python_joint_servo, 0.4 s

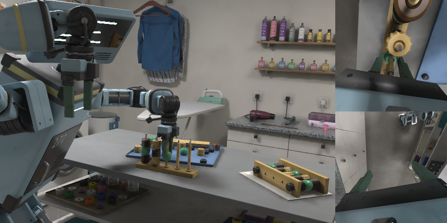R joints 40 122 19 118 134 -101 34, 308 -379 1193, 0 0 -100, 0 100 0, 110. L joints 110 59 -83 118 88 -93 41, 444 277 922, 0 0 -100, 30 95 0, 39. Torso joints 405. Base. Camera 644 -1252 1338, -13 98 -15, 99 14 4
right.servo_j([0.701, 2.137, 0.327, 2.057, 2.346, -1.754, 0.590])
right.gripper.move(0.110)
left.servo_j([1.915, 1.036, -1.442, 2.061, 1.529, -1.620, 0.711])
left.gripper.move(0.039)
torso.move(0.405)
base.move(0.000, 0.000, 0.000)

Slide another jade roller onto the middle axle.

right.servo_j([0.703, 2.139, 0.329, 2.055, 2.348, -1.758, 0.589])
left.servo_j([1.907, 1.037, -1.457, 2.062, 1.512, -1.599, 0.711])
left.gripper.move(0.025)
torso.move(0.404)
